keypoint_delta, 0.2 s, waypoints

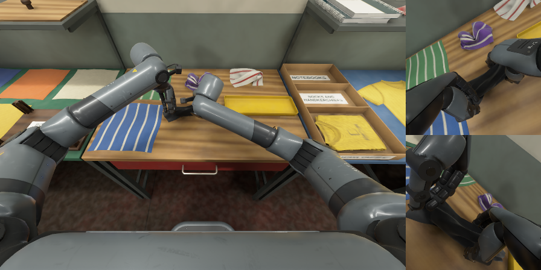R -18 506 498, -2 100 0, -19 0 98, 38, tips 16 20 123, 26 75 125, 6 74 125, -15 69 121. L -127 460 452, 15 88 -45, 6 -46 -89, 3, tips 17 -37 123, 24 -57 124, 6 -57 124, -14 -57 121. Base. Head 0 55. Camera 1304, 0 82 57, 100 0 0

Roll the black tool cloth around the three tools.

R500500500497501515503501485t502525494i499486497m500491498r500497499 L500500500500502504500498496t500500500i500500500m500500500r500500500 B500500500
